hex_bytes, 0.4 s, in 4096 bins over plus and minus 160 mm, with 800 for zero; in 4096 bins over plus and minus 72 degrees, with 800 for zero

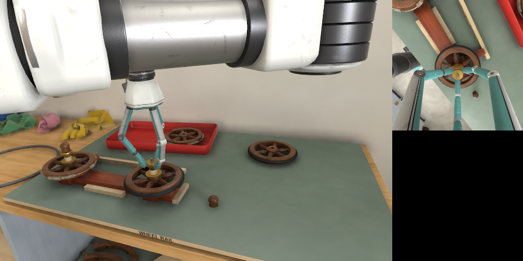R -123 308 563, -1 100 0, 99 1 15, 24, tips 0 -18 199, 17 9 199, -16 9 199. Base. Camera 415, -2 38 92, 100 6 0

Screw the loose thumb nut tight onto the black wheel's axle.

8027FD7F7802805D45F27800800800800800800800800800800800800
